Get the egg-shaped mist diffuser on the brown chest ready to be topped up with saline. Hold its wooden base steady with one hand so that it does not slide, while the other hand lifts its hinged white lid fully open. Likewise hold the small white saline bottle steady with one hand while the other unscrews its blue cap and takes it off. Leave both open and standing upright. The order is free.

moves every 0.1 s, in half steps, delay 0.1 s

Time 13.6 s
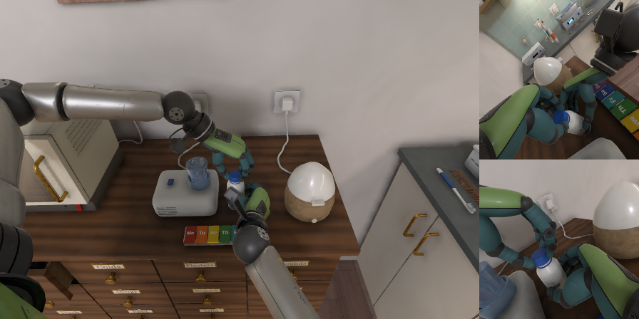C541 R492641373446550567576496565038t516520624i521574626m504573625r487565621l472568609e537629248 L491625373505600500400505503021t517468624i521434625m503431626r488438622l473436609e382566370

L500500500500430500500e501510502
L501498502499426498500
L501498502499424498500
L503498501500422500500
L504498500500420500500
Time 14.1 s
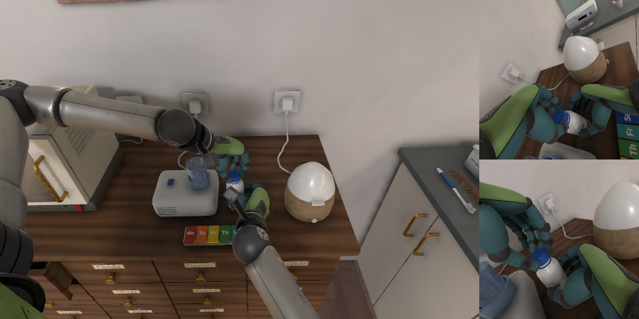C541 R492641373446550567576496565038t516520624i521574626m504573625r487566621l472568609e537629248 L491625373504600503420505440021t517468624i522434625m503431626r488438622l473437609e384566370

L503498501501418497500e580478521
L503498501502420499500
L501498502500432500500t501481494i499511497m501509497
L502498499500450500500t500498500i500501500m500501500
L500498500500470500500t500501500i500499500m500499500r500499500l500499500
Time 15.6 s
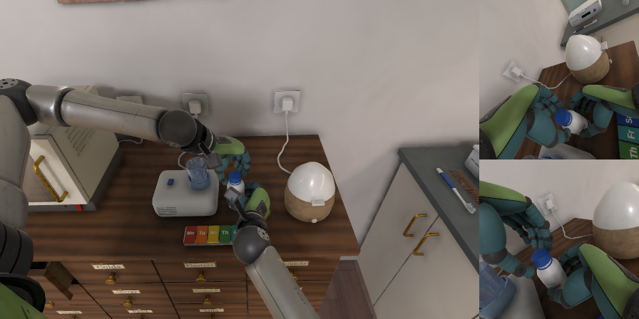C541 R492641373446550567576496565038t515520624i521573626m504573625r487566621l472568609e537629248 L491625373503600503414504448039t515481625i521427625m504427625r488427622l472425609e385566371

L499500503499576498500t500499500
L499500503499572498500
L499500503500572500500
L501500502500574500500
L500500500500578500500
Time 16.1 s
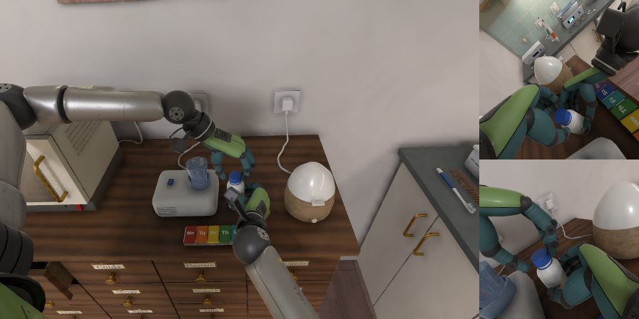C541 R492641373446550567576496565038t515520624i521573626m504573625r487566621l472568609e537629248 L491625373504600499401504516038t515479625i521427625m504427625r488427622l472425609e382568370

L500500500500582500500
L502500499499588498500
L502500499500588500500
L502500499500582500500t500496500i500503500m500503500r500504500l500504500
L500500500500562500500t500495500i500504500m500505500r500505500l500505500e563496510
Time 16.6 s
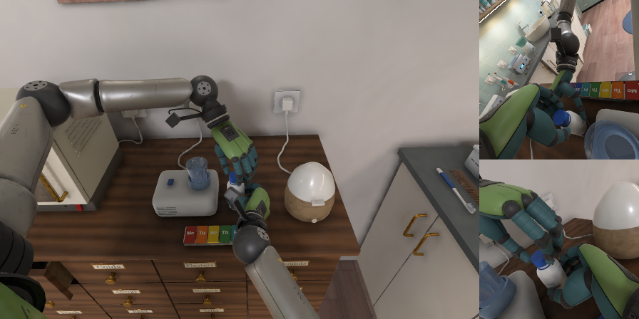C541 R492641373446550567576496565038t515520624i521573626m504573625r487566621l472568609e537629248 L491624373503600496441505581038t515479625i521427625m504427625r488427622l472425609e396569374

L500500500500538500500t500495500i500504500r500505500l500505500
L501500502501518502500t500495500i500504500m500505500r500505500l500505500
Lt500496500i500504500m500505500r500505500l500505500
L500500500t500501500i500504500m501500500r500505500l500505500
Rm500489497r500500501 L500500500500494500500t500490497i499504499m501502499
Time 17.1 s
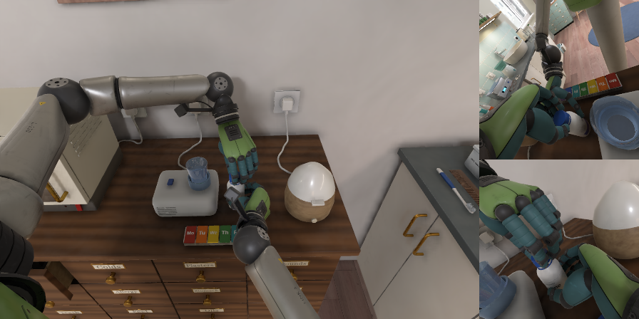C541 R492641373446550567576496565038t515520624i521574626m504573625r487566621l472568609e537629248 L491624373502600495463505593026t515474625i521433625m504433626r488435622l472433609e406569376

L500500500500480500500t502475492i499510497m500506498
L498500501500464500500t503468487i499514495m500509497
L498500501500444500500t502475491i500513496m500508497
L500500500500428500500i499514496m501510497r500501500
L499498498501420497500i499515495m501512496e427494481
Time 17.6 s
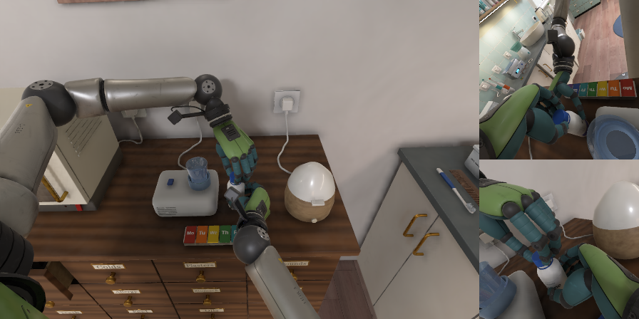C541 R492641373446550567576496565038t515520624i521574626m504573625r487566622l472568609e537629248 L491625373503600496435505576022t516469623i522433625m504431626r488438622l472436609e398570375

L499500498501420497500i499515496m501511496
L500500500499420498500t502474490i499516495m500512496
L500498500500422500500t502471488i499518494
L500498500500426500500t503468486i499520493m501514495
L502498499499428498500t502467485
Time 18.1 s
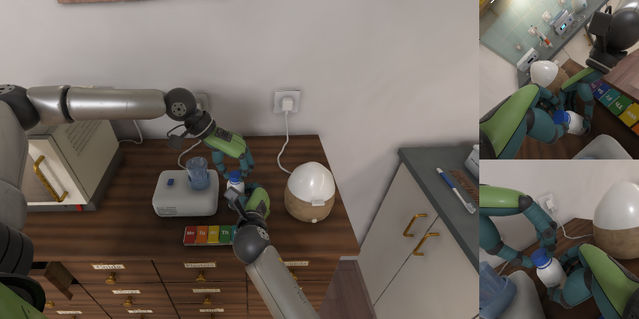C541 R492641373446550567576496565038t515520624i521574626m504573625r487566622l472568609e537629248 L491624373505600500401505512022t516469624i521433625m503432625r488439622l472436609e382569370

L501498502499426498500i499521493l500501500
L501498502500428500500m501515495e510490502
L503498501500426500500
L503498501500422500500
L503498501500420500500
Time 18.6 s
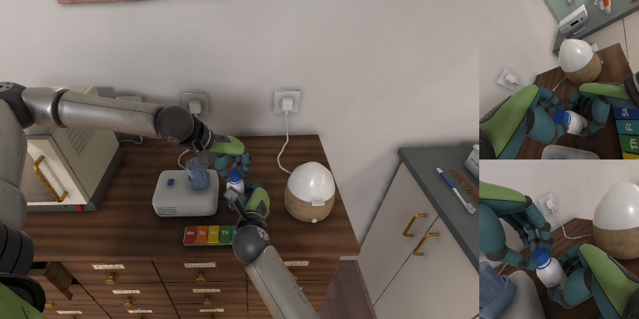C541 R492641373446550567576496565038t516520624i521574626m504573625r487566622l472568609e537629248 L491624373504600502415505447022t516469624i522434625m504432626r488439622l472437609e382568370

L503498501502420499500
L502498499502420499500e582478520
L502496499500422500500e589476515
L503494501500438500500e574482510
L500494500500458500500
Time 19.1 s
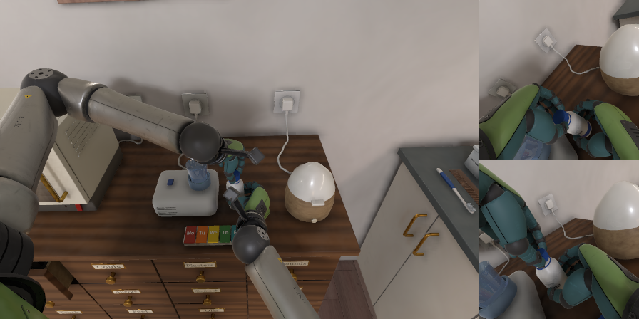C541 R492641373446550567576495565038t515520624i521573626m504573625r487566622l472568609e537629248 L492624373502600505471505404022t516469624i522434625m504432626r488439622l472437609e401563375

L498494501500476500500
L500496500t502472489i498517494m500514494
Lt501477492i498514496m500512495
hold
hold
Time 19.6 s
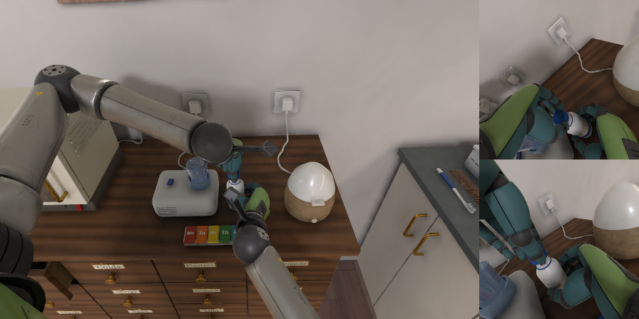C541 R492641373446550567576495565038t515520624i521573626m504573625r487566622l472568609e537629248 L492623373501600505486505401022t516470624i521434625m504432626r488439622l472437609e408562376

L498490501
L499480503t502472489i499516494m501512495
L501470508t502469487i499518494m501513495
L505466522
L510480546i499517494
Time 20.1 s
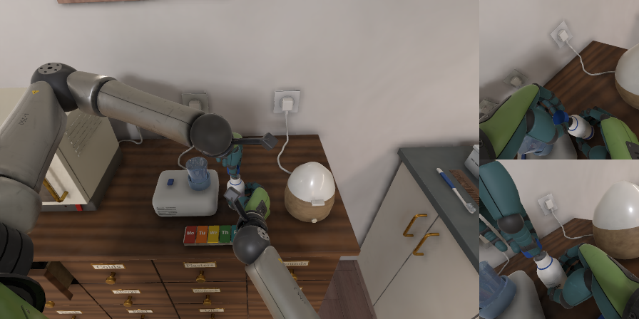C541 R492641373446550567576496565038t515520624i521574626m504573625r487566622l472568609e537629248 L492618374501600505486505401022t516470624i521435625m504433625r488439622l472437609e407561375

Rt501521495i499486496m500492497 L517504567
Rt500507499i500495499m500497499 L518528575e503508501
Rt500499500i500501500m500501500r500501500 L518542573t503467486i499518493e507510501
Rt500499500i500501500m500501500r500502500l500502500 L516552569t503466485i499519493m501514494
Rt500499500i500502500m500502500r500503500l500503500 L514562564
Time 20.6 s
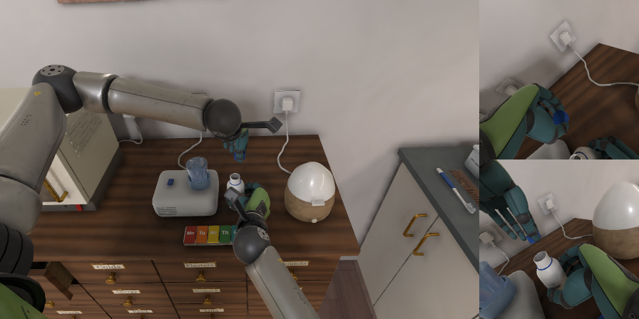C541 R492641373446550567576496565042t515518624i521575626m504574625r487567622l472568609e537629248 L497623392501600505486505401022t516470624i522435625m504433625r488439622l472437609e407562376

Rt500499500i500502500m500502500r500503500l500503500 L512570556
Rt500495500i500505500m500505500r500507500l500507500 L511572547
Rt500491500i500509500m500510500r500516500l500515500 L507572538e520522502
R502498499t500487500i500513500m500514500r500516500l501516500 L505564526
R507492491t500489500i500511500m500511500r500514500l501513499 L503554518
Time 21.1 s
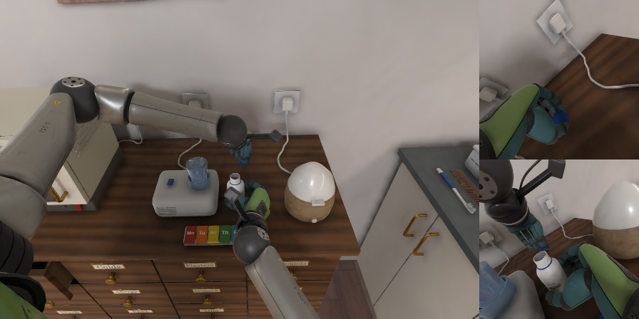C541 R492641373446550567576496565057t515510625i521583626m504583625r487580622l472582610e537629248 L499641405501600505486505401021t516470624i522435625m504432625r488439622l472437609e412569376

R516484480t500494500i500506500r500509499 L502542510t502474490i499514495m500511496
R525476468l500504499 L502528504t501491498i499505499m500504499
R529470462e539486469 L500518500t500501500i500499500m500499500r500499500l500499500
R525476468e534486473 L500508500t500501500i500499500r500498500l500498500
R517484478e522490480 Lt500501500i500499500m500498500r500497500l500497500
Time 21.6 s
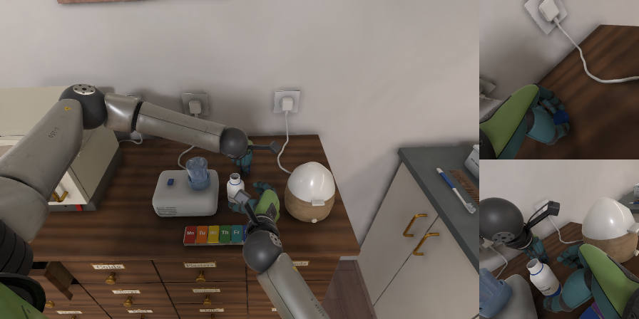C541 R498635365446550568576495564074t515502625i521591626m504591625r487592621l473592608e543628243 L500650407501600505486505401025t516472624i522433625m504431626r488438622l472436609e414573377

R508492488e511496489 Lt500501500i500498500m500498500r500497500l500497500
Re505498496 Lt500506500i500495500m500495500r500493500l500493500
R500500500 Lt500508500i499493500m500494500r500490500l500490500
Li499495500m500497500
Lt500503500i499499500
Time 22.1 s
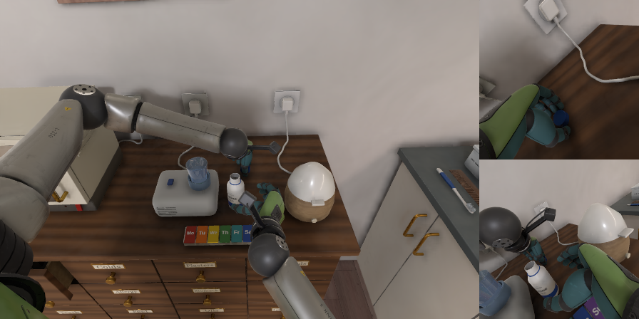C541 R499634363446550567576496565074t515502625i521591626m504591625r487592621l473592608e546626240 L500650407501600505486505401039t516479624i522426625m504425626r488428622l472426609e414573377

Lm500501500
R500500500502500499500t500502500i500499500m500497500r500496500l500497501 L500498500t500502500i500499500m500499500r500498500l500497500
R505496491504500494500t500504500i500493500m500495500r500494500l500495501 L500488500t500507500i500492500m500493500r500492500l501494500
R510492483509498485500t500504500i500491500r500494500l499495501 L502474499t500513500i500487500m500487500r500487500l501487500
R514488472515496479500t500504500i500497500m500495500r500494500l499498500 L506460493500498496500t500516500i500484500m500484500r500484500l500485498
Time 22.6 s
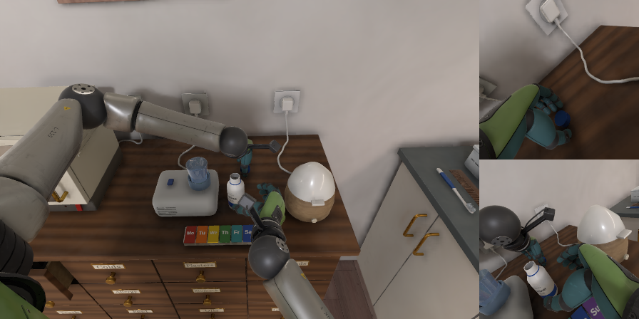C541 R500633362447550568576492565067t515505625i521587626m504587625r487588621l473586610e546627239 L500648407501600505486505401049t515485625i521421626m504421626r488421622l472419609e414573377

R518486464519494473500t500504500i500497500m500496500l499501499 L509452485499498487500t500517500i500484500m500483500r500484500l500486496
R522484460520492470500t500504500l499503498e520504450 L514452477498496479500t500517499i500483499m500483499r500484500l500491496e478484499
R525486461522492469500t500500499i500501500l499503498e521502448 L519458468499494472500t500514498i500487498m500487499r500486500l499489494
R528488464522494469500t500507500i500497500m500497500l499503498 L523464462498492470500l500493496
R529488466522494469500t500502500i500499500m500499500l499507498 L522466460498492470500t500503499m500497500l499494497
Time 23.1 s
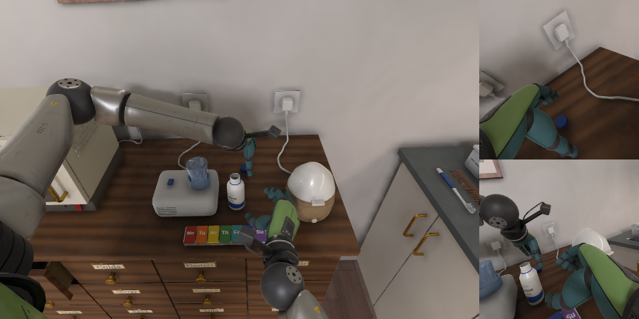C541 R506630353456550575566461565059t515509624i521584626m504583626r487583621l473582611e551628228 L504637401518598505491507401096t515511623i521396624m504396625r487395622l473401605e410570376

R533490471520494470500t500508500i500496500m500498500l499503498 L524468459498494470500i500499500
R539492475520494470500t500499500i500501500m500501500l499502498 L523470458498494468500
R542490480522492469500l499502499 L523472456498494468500
R543492484522492469500l500498499 L525474455498492470500
R547494487522494469500l500501499 L526474454498492470500e506502500
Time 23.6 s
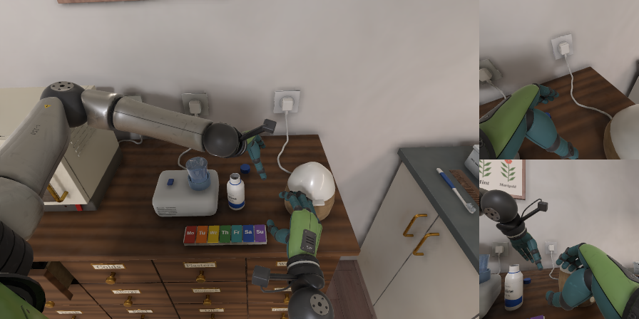C541 R516626346465546582546432557055t515512624i521582626m504582626r487583621l472584610e552631215 L511628390545589506500506400096t515512623i521394624m504394625r487393622l472396602e406571376

R546494491522494469500 L527478452498494468500e509504501
R545496494522494469500 L527480452498494468500e512510502
R544496497520494470500 L526486454498494470500e518514501
R547498498520494470500 L528488453498494470500e525516503
R548498500520494470500 L531496450498494470500e533522501
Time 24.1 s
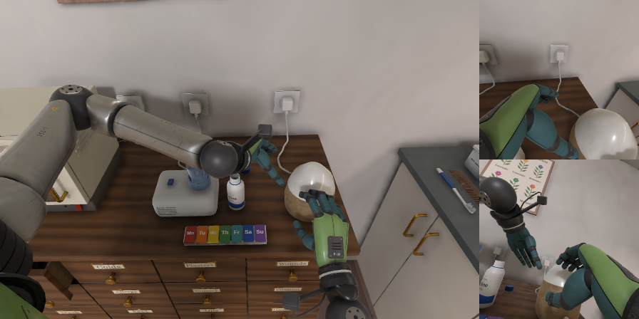C541 R529625345473538588519412544056t515512624i521583626m504582626r487583621l473585609e541643209 L520622377568573508508504400096t515512623i521394624m504394625r487393622l472396602e409573376

R546500500520494470500 L530506457499494472500
R544498501521494472500 L526514463498494475500
R533496501517494478500 L519516477499496481500e520540496
R522496500511496485500 L511516489500498489500e509538496
R511498500 L505510496500498496500
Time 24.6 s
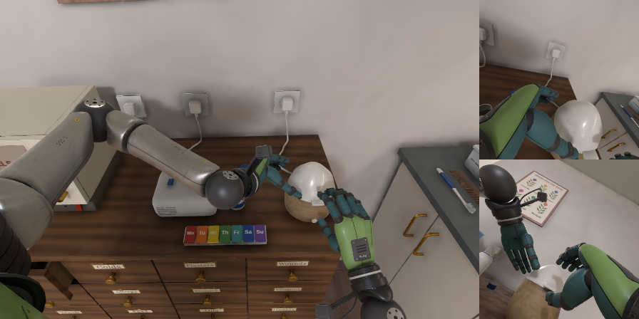C541 R541624345476529593495404528056t515512624i521583626m504582626r487583621l473585609e528650217 L527623368581557511513500401096t515512623i521394624m504394625r487393622l472396602e417581376

R503498501502500499500
hold
R500500500
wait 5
Lt500501500i500498500m500499500
Lt500508497i500491496m500495498r500498498l500499499
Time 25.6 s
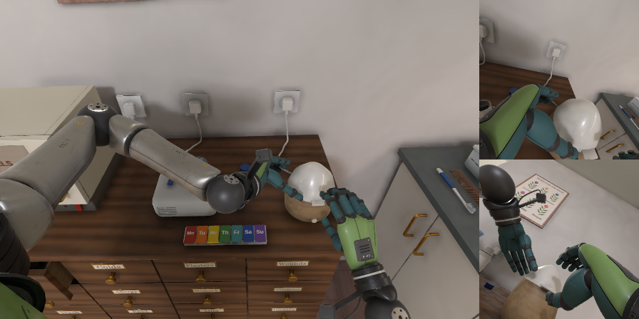C541 R541624345476528593493404527056t515512624i521583626m504582626r487583621l473585609e528649218 L527624368582556512514500401096t515512623i521394624m504394625r487393622l472396602e418584376

Lt498515492i500485491m500488493r500492495l500494496
Lt500519488i500480486m500481487r500483489l499488491
Lt501516487m500486489r500482487l498482484
Lt503509491i500490490m500490491r500489491
Lt501504496i500496495m500494495r500492493
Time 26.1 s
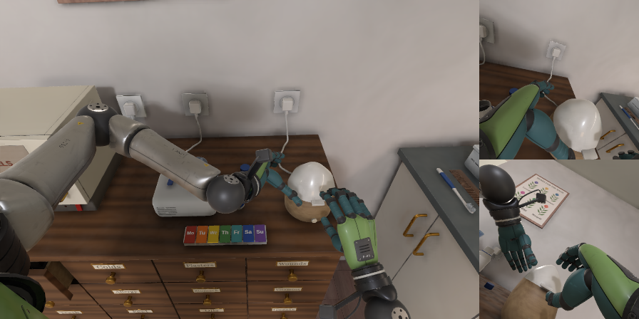C541 R541624345476528593493404527056t515512624i521583626m504582626r487583621l473585609e528649218 L527624368582556512514500401096t515534609i521373611m504375612r487375610l471383592e418584376

Lt498501498
Lt499500499l499496496
L503506501499502498500m500499499
L504516500500502496500l499496496e495520498
L508528503501502493500l499497496e496536495
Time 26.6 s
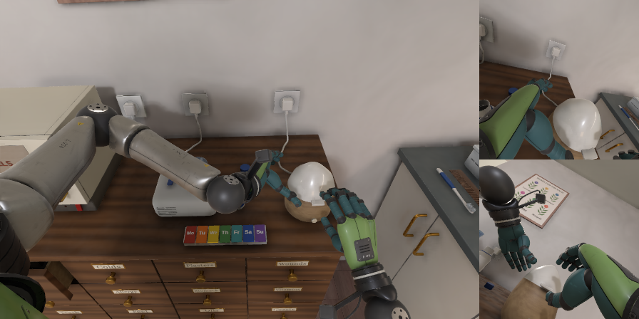C541 R541624345476528593493404527056t515512624i521583626m504582626r487583621l473585609e528649218 L527625368583555511513500401096t516536606i521370607m504370608r487369605l470378587e418584376

L514536503501504491500e499546492
L520540502501504491500e500550489
L525540503502504490500i500501501m500501501r500501501e504552488
L529536503502504488500t499496505i500505505m500505505r500505504l501503504e507552486
L532532504502504488500i500505505r500505504e511550485
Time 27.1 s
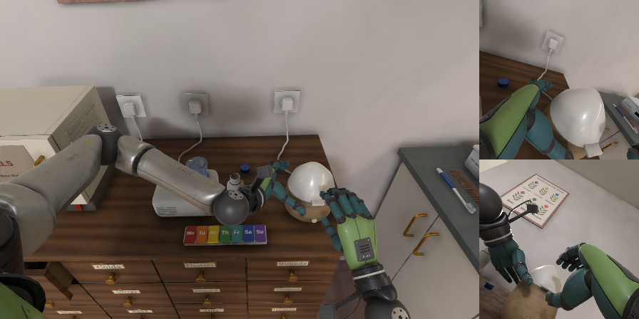C541 R541624345476528593493404527056t515512624i521583626m504582626r487583621l473585609e528649218 L533634368587548509510500400096t516536606i521371608m504370609r487370605l469375583e418596374

L528524504501502491500i500506505m500505505r500505504l501503504e509542485
L520514502500502494500t500497503i500504503m500505504r500504504l501504504e508532488
L513508501t500497502l501503504
Lt500497502m500501501
L500500500502500499500t500499500i500503502m500501500r500507505l501506506
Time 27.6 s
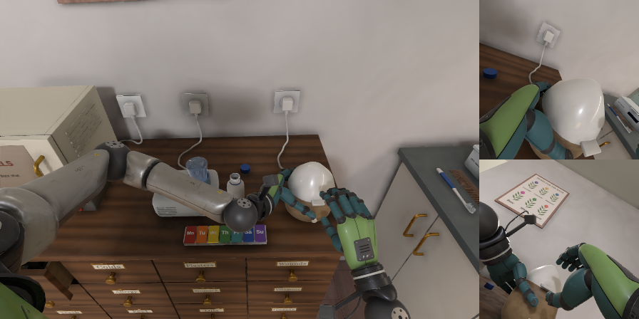C541 R541624345476528593493404527056t515512624i521583626m504582626r487583621l473585609e528649218 L539639369590543507508499400096t515530613i521378614m504378616r487377612l471381590e420606370

Lt500499500i500504502
Lt500497502i500505503m500503501r500506504l500505504
hold
Lt500497502i500502501
Lt500497501i500502501m500502501r500502501l500501501
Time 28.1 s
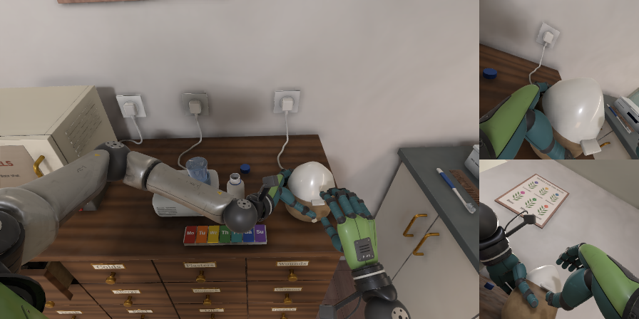C541 R541624345476528593493404527056t515512624i521583626m504582626r487583621l473585609e528649218 L539639369590542507508500400096t515526615i521383617m504380616r488385617l472389597e420606370

Lt500497501i500503502m500503502r500503502l500502502
Lt500497501i500504502m500503502r500503502
Lt500497501i500504502m500503502r500503502l500503502
L502500499t500497502i500504502m500503502r500503502
Lr500503501l500502501
